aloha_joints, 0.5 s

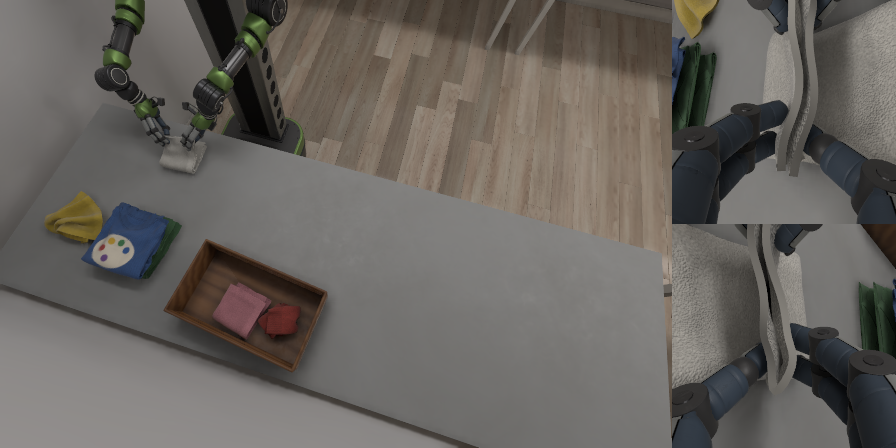R joints -9 -16 97 24 -78 -23, 416 -56 853, 56 58 -59, 69 6 72, 3, tips 0 -13 147, 12 8 149, -12 8 148. L joints -17 -19 99 23 -71 -6, 409 37 854, 65 -48 -59, -69 -6 -72, 2, tips 0 12 147, 12 -6 147, -12 -8 148. Torso joints 757. Base. Camera 894 734 1835, -33 -9 -94, -28 96 1
[-0.302, -0.336, 1.732, 0.405, -1.235, -0.108, 0.02, 0.000, 0.012, 0.147, 0.012, -0.006, 0.147, -0.012, -0.008, 0.148, -0.154, -0.287, 1.693, 0.424, -1.369, -0.393, 0.03, 0.000, -0.013, 0.147, 0.012, 0.008, 0.149, -0.012, 0.008, 0.148, 0.757, 0.000, 0.000, 0.000]

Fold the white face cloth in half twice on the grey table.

[-0.355, -0.380, 1.695, 0.385, -1.083, -0.107, 0.00, 0.000, 0.003, 0.143, 0.012, 0.001, 0.144, -0.012, -0.001, 0.144, -0.161, -0.339, 1.659, 0.440, -1.227, -0.455, 0.00, 0.000, -0.001, 0.143, 0.012, -0.002, 0.145, -0.012, 0.000, 0.145, 0.757, 0.000, 0.000, 0.000]
